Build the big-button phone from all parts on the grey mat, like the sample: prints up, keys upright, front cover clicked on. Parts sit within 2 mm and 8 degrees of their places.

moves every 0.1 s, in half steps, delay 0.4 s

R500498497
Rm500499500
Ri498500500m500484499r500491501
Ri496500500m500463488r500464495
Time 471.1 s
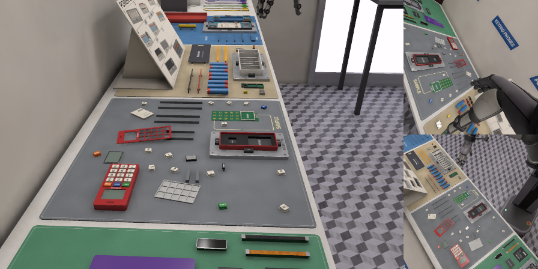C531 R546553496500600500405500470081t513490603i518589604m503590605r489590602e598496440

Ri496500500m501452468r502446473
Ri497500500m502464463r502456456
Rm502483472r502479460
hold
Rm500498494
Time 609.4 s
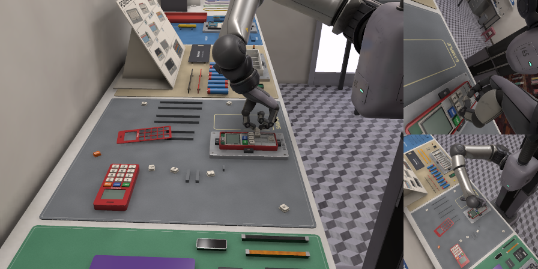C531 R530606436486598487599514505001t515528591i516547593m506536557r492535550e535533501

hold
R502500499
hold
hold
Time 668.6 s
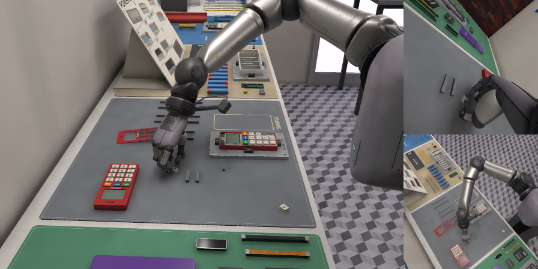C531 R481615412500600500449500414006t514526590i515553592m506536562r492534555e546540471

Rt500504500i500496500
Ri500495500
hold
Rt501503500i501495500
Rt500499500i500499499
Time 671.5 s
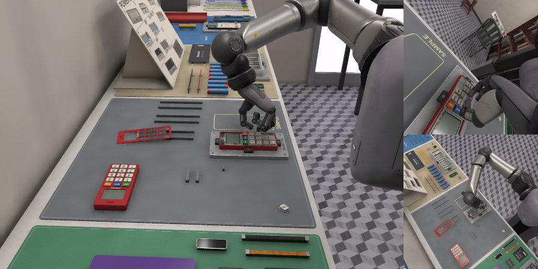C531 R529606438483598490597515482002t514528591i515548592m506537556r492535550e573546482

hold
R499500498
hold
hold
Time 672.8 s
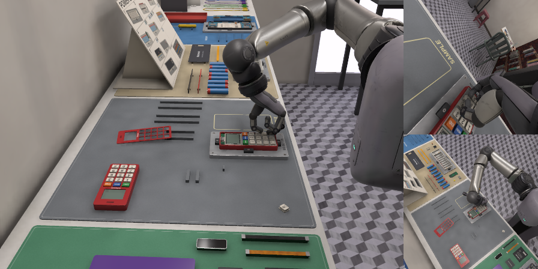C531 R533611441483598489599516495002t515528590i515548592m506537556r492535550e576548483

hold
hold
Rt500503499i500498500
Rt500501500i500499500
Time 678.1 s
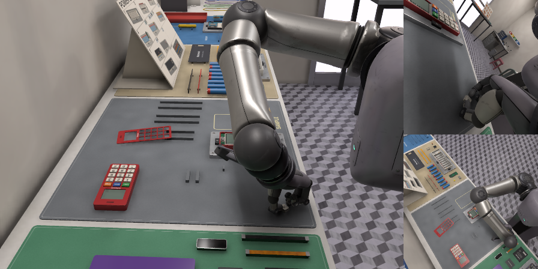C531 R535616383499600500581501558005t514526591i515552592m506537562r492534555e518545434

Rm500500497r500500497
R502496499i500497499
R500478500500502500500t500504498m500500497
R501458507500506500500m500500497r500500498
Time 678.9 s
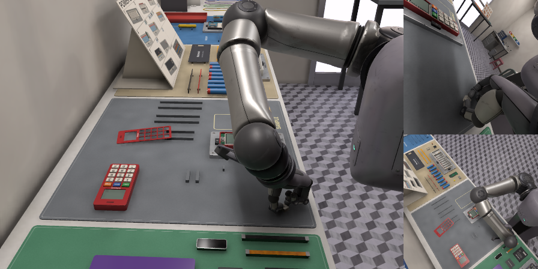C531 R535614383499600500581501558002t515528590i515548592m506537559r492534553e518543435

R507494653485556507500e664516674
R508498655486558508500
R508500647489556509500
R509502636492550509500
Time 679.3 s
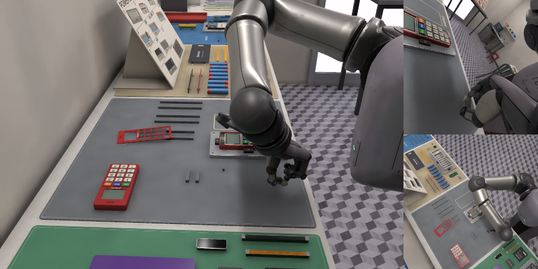C531 R535606396497600495590504543002t514528590i515548592m506537557r492534551e532538457

R508502619493540508500
R506506600497530505500
R505512573500520503500
R501518546501512502500
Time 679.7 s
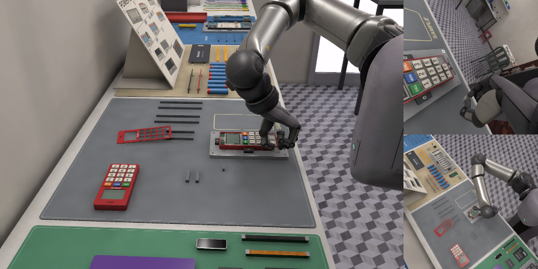C531 R536606422490599488599511510002t514528590i515548592m506537557r492535551e563543480

R499516521
hold
hold
R499500498
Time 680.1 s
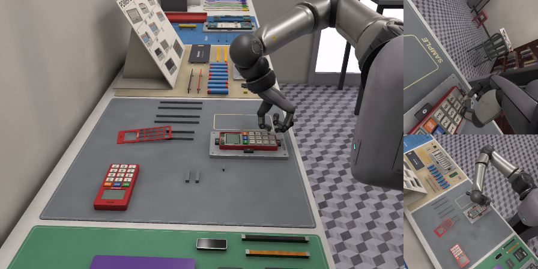C531 R537607437484598488599515493002t514528590i515548592m506537557r492535551e578547483

hold
hold
hold
hold
hold
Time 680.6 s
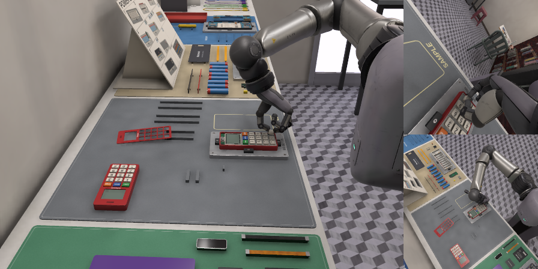C531 R537609440484598488598515491002t514528590i515548592m506537557r492535551e580549483

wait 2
R500504500497498500500
R501510502496498498500
R501512502496498498500
R500510500
R502504499
R503502500
R504500502
R504500502t501503499i501496498
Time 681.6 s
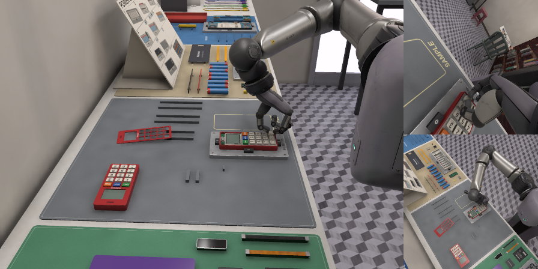C531 R537610441485598486599514491002t514528590i515548592m506537557r492535551e580549483

hold
hold
hold
Rt500502499i500499499
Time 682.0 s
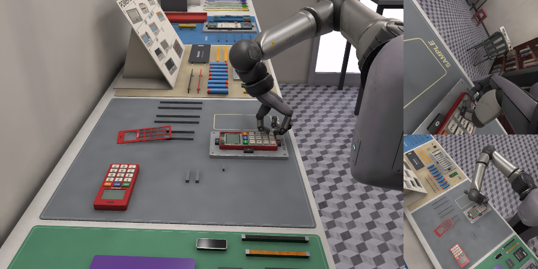C531 R537611441485598486599514492002t514528590i515548592m506537557r492535551e581549483

R500498500t499500500i499500500
Rt500498500i500502500
Rt500497500i500503500
Ri500505500m500500501r500500501
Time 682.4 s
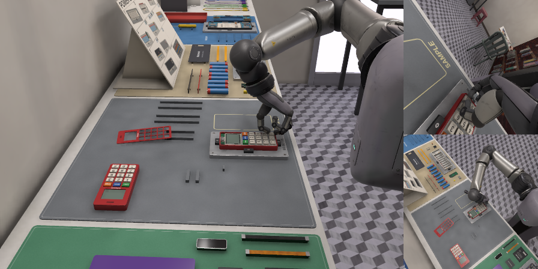C531 R537611441485598486599514492002t515528591i516547592m506537557r492535551e581549484

Rt501500500m500500503r500499503
Rt500501500i499502500m500500504r500499504
Rm500500504
R500492497r500500502
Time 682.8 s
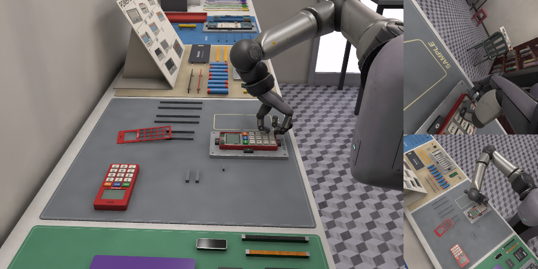C531 R537611441485598486599514492004t514526591i515549592m506537557r492535551e581549484

R501482494t500501500
R499474493
R500472490
R500478490
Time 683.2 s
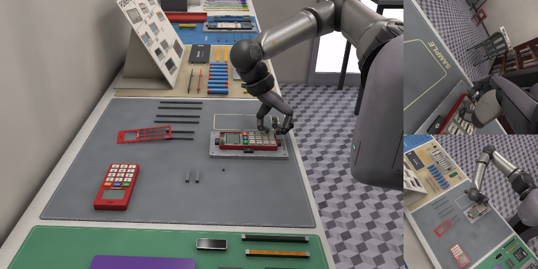C531 R537611441485598486599514492006t514526591i515552592m506537561r492534554e581549484

R499486493
hold
hold
hold
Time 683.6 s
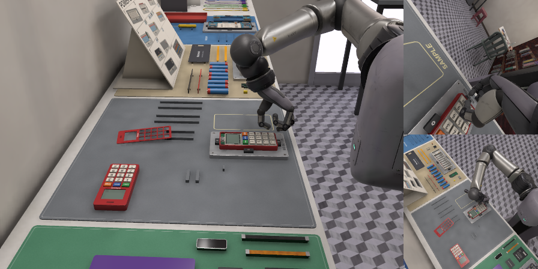C531 R537607440485598486599514492005t514527591i515552592m506537562r492534555e581548483

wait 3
R500484497t500497500i500502500
R500470497
R500458497
R500460497
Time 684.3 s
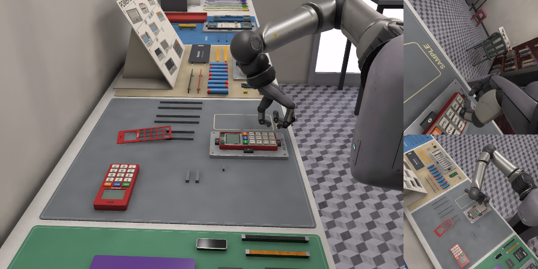C531 R537606440485598486599514492005t514527591i515552592m506537562r492534555e581548483

R499472498
hold
hold
hold
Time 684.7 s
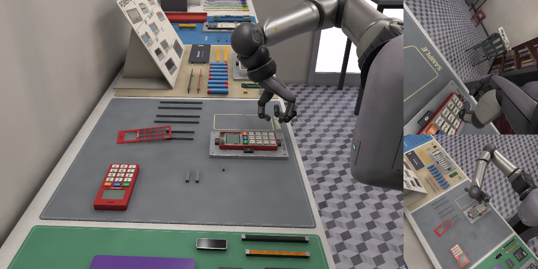C531 R537601440485598486599514492009t514524591i515554592m506537562r492534555e582547483

B500499500
B501493500
B502482500
B503468500
B505455500
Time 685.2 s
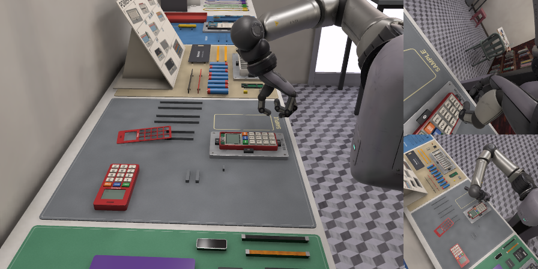C531 R537598440485598486599514492009t514524591i515554592m506537562r492534555e582546483

B506445501
B507439501
B507435501
B507434500
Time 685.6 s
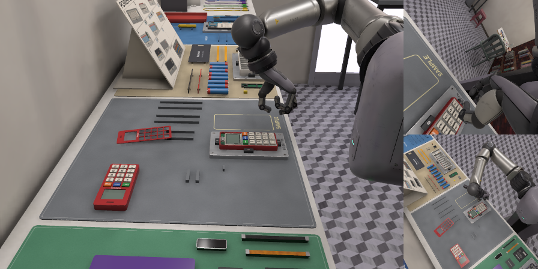C531 R539598448485598487599514492009t514524591i515554592m506537562r492534555e584546495

B507437500
B507442500
B506450501
B504461501
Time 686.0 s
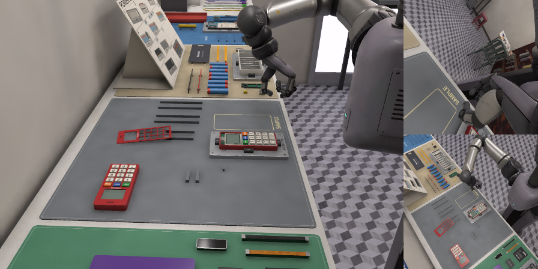C531 R544598474485598486599514492009t514524591i515554592m506537562r492534555e589546521

B503473500
B501487500
hold
hold
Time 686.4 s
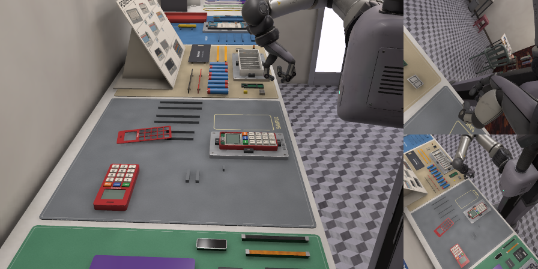C531 R548599497485598486599514492009t514524591i515554592m506537562r492534555e593546542

hold
hold
hold
hold
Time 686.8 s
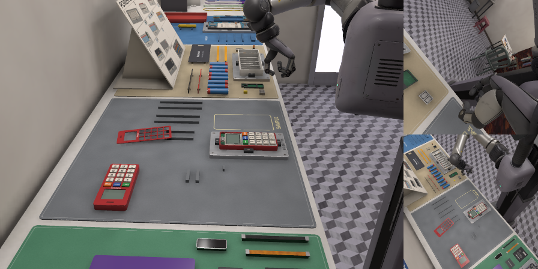C531 R549598501485598486599514492009t514524591i515554592m506537562r492534555e593546545

hold
R480500488500496500500
R460502478500488500500
R431504465502468499500
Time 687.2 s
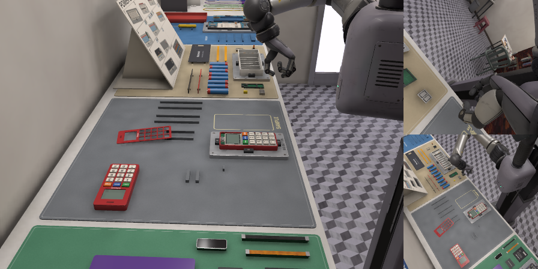C531 R549599501485598486599514492009t514524591i515554592m506537562r492534555e594546545

R413506455504448499500
R396506447504426499500
R391506444504414499500
R393506442504406499500e366466418
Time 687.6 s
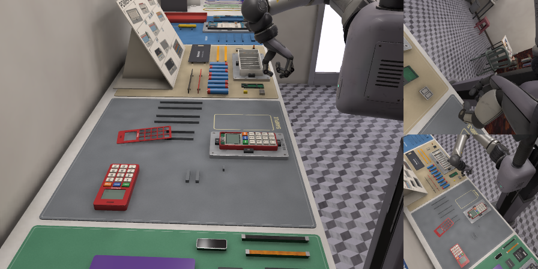C531 R546599500485598485599514496009t514524591i515554592m506537562r492534555e585543544

R395506443506402501500e381458405
R398504446505400503500e403456404
R402504448505400503500e420468410
R404504451505400503500
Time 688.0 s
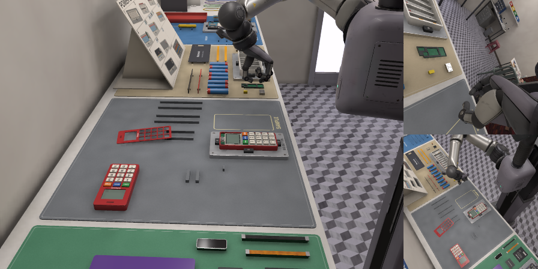C531 R528600491494598483592512538009t514524591i515554592m506537562r492534555e560537533

R407504451505398503500
R409504453504398505500
R410504451502398506500
R410504451502398506500
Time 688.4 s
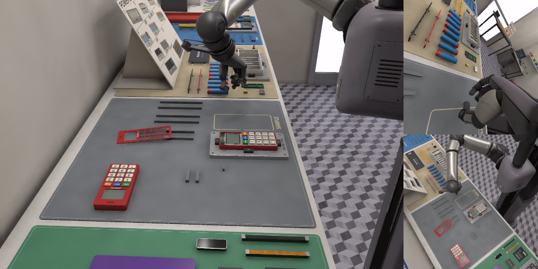C531 R511601482502599485555511583009t514524591i515554592m506537562r492534555e545531517

R410504451502398506500
R410504451501398507500
R409504453501398507500
R407504451498398507500
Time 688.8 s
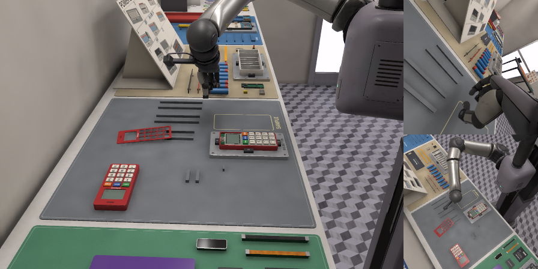C531 R496602474508599490499510600009t514524591i515554592m506537562r492534555e538531507

R404504451498400507500
R400506449497400505500
R398504449495402507500
R398506449495408507500
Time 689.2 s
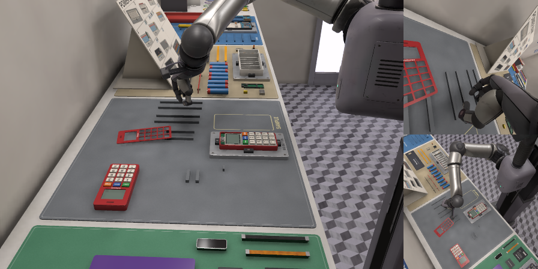C531 R480603466509600497442508581009t514524591i515554592m506537562r492534555e535532503

R402504451495416507500
R411508456497430505500
R424512463497444505500
R447520476497464502500
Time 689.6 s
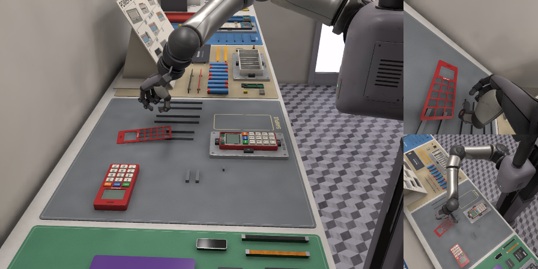C531 R463604457508600500407508535009t514524591i515554592m506537562r492534555e533538500

R468522485497480502500
R487518493498490501500
hold
hold
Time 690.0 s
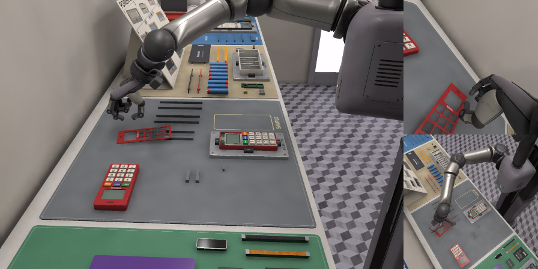C531 R448606449506600501400506495009t514524591i515554592m506537562r492534555e529546493

hold
hold
hold
hold
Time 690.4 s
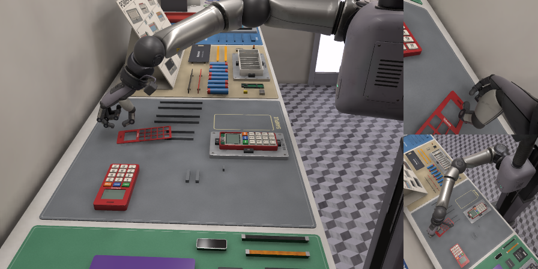C531 R445609448505600501401505488009t514524591i515554592m506537562r492534555e528549491

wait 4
R503516498
R503532498497502500500
R505542496
R503538498
R503524498
hold
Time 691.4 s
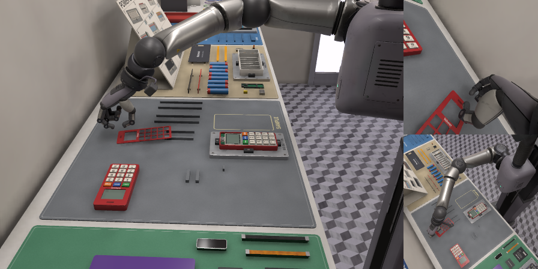C531 R446612448505600500401505489009t514524591i515554592m506537562r492534555e528550491

hold
hold
Rt500505500i500495500
hold
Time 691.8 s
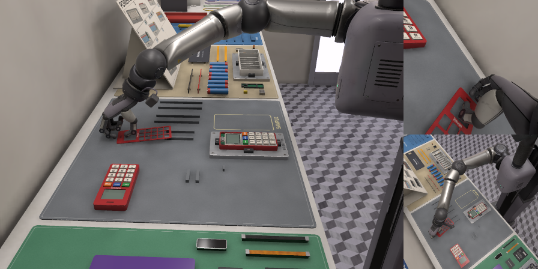C531 R446617448506600499401505489009t514524591i515554592m506537562r492534555e528553491

Ri500495500
Rt500498499i500499499
Rt501501498i501497498
Rt501503497i501495497m500500497r500500497
R502488499
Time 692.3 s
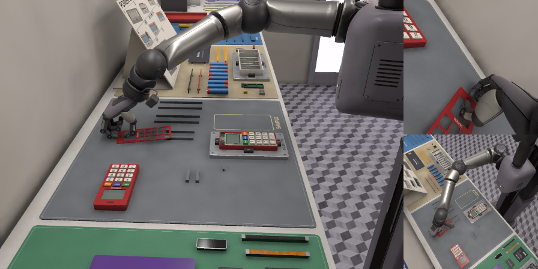C531 R446617448505600499401505489005t514527591i515552592m506537562r492534555e528553491

R503470498t500504498
R515450496i501495498m500500497r500500498
R538434493500502503500r500500498
R574438487500504503500t500505498m500500497r500500498e524442555
R609456482499508506500
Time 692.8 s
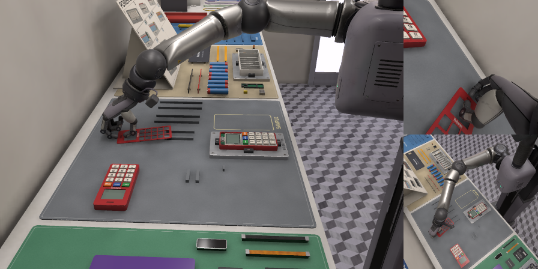C531 R446616448506600499401505489005t515526590i515551591m506537559r492534552e528552491

R635478477499510506500m500500498r500500498
R647490475499512506500
R650496473499512506500m500500498r500501498e531460542
R650496473498512507500e526472533
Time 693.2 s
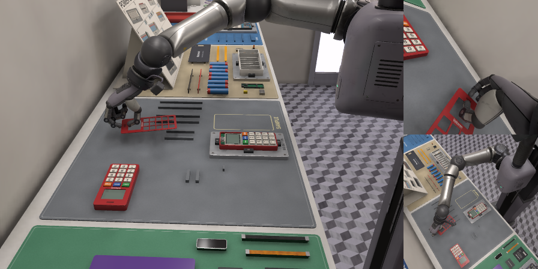C531 R451607447504600499401504490005t515526590i515550591m506537557r492534551e530545496

R645498474498510507500
R634498475499510506500m500501499r500501499
R616498479501508504500
R597500481
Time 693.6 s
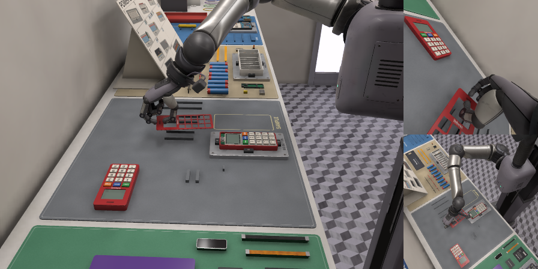C531 R474605443500600499400500497005t514526590i515550592m506537555r492534549e536536506

R576504486501504502500
R554510490
R532510492
R515508496
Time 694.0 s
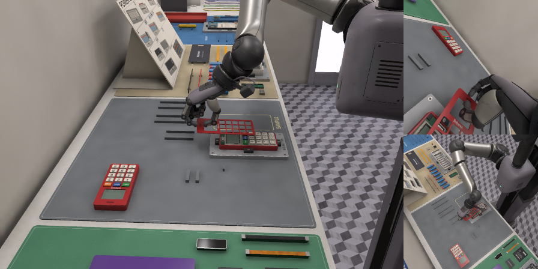C531 R499604439495600498400495503006t514526590i515550592m506538553r492536547e538531508

hold
hold
hold
hold
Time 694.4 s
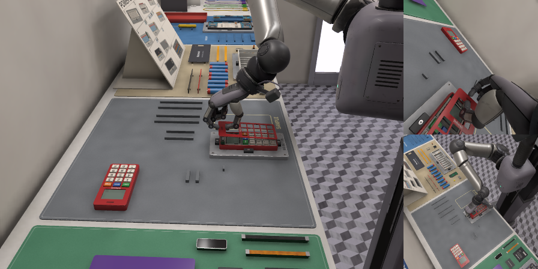C531 R508606437495600499400495504006t514526590i515550592m506538553r492536547e538531506

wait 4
R499500498
hold
hold
hold
R500510500494504499500e497520510
R500518500490508497500e496526511
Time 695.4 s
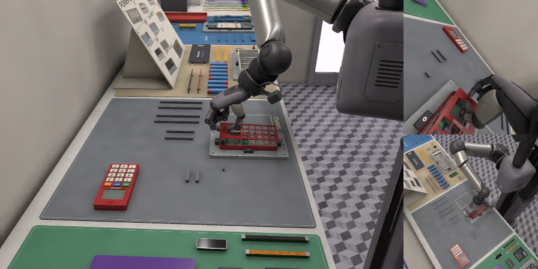C531 R508606437495600499400495504006t514526590i515550592m506538553r492536547e537531506

R499520498
R499514498494504499500
hold
R500504500
R500502500
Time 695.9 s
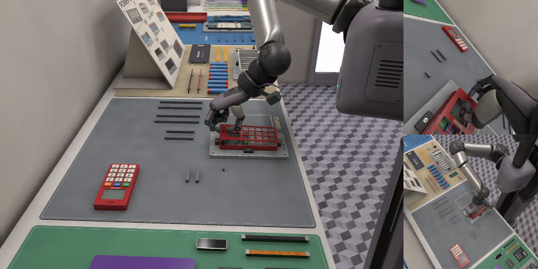C531 R508608437496600495400496507006t514526590i515550592m506538553r492536547e537535507

R499504498
R500504497
R502504499
R502502499498500501500
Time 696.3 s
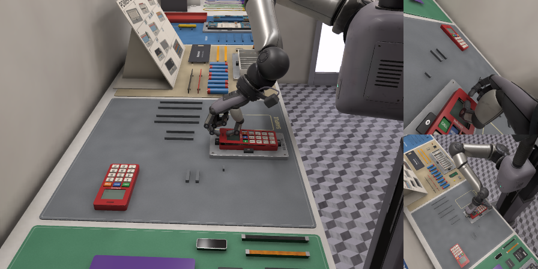C531 R508610437496600494400496508006t514526590i515550592m506538553r492536547e537535507

R502502499497500500500
hold
R500502500
hold
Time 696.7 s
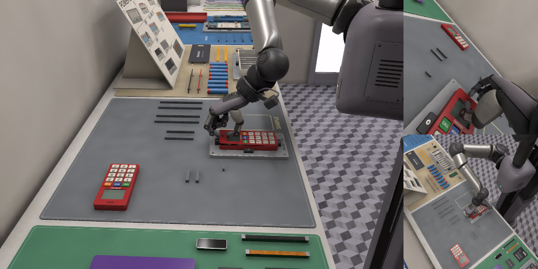C531 R508610437496600494400496508006t514526590i515550592m506538553r492536547e537536507

Rt502505498
hold
hold
R500500497
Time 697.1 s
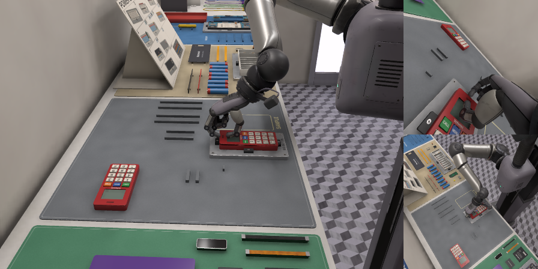C531 R508611437496600492400497508006t514526590i515550592m506538553r492536547e537536508

hold
Rt500503499i500498499
Rt500500501i500499500
Rt500498500i500502500
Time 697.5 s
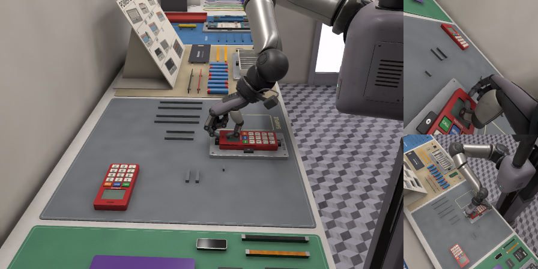C531 R508611438496600492400497508006t515526590i515550592m506538553r492536547e537536508

Rt500497500i500503500
Ri500504500m500500501r500500501
Rt500499500i499503500m500499504r500499504
Rt500501500m500500505
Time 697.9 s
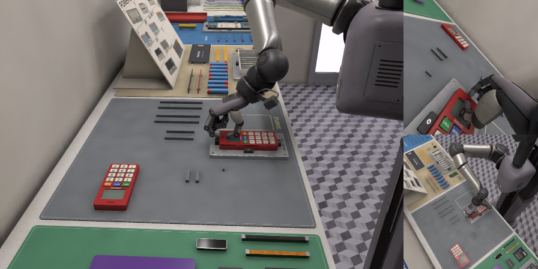C531 R508611437496600492400497508006t514526590i515550592m506538553r492536547e537536508

Rm500500505r500499505
R503494500500504500500m499500505r500499504
R507486499500510500500r500499504
R512482498500526500500m500499503
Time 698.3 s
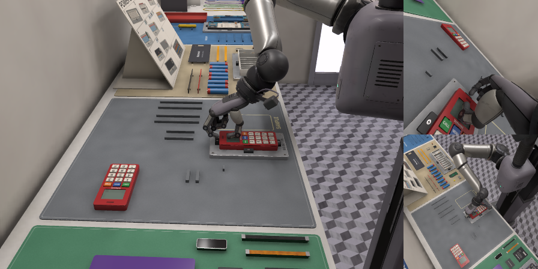C531 R508611437496600492400497508010t515523590i515554592m506537555r492535549e537536508

R516486498502546499500
R519490498503566498500
R520494497505582496500m500500501
R520496497505590496500
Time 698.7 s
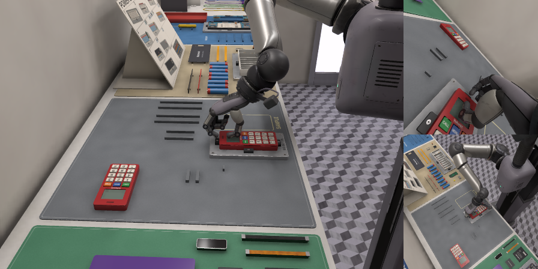C531 R508610438496600492401497510009t514524590i514555592m505537560r492534554e537536507

R520498497505594496500e478492415
R522500498503594495500e488474415
R522500498502594496500e498462420
R520500499502592496500e497480441
